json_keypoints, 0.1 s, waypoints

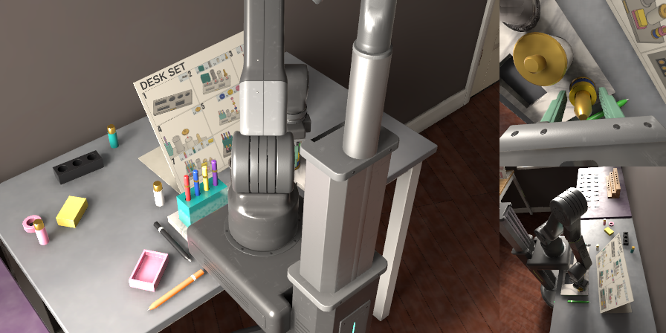R 259 -253 855, 0 0 -100, 86 -50 0, 53. Base. Camera -650 581 1926, 59 -45 -67, -62 -78 -2
{"arm": {"points": [258.9, -253.7, 975.0, 227.1, -234.9, 855.0, 290.4, -271.9, 854.9]}, "base": [0.0, 0.0, 0.000]}

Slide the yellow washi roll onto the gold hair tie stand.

{"arm": {"points": [257.8, -254.5, 978.3, 226.9, -235.2, 858.3, 290.2, -272.3, 858.4]}, "base": [0.1, 0.0, 0.000]}
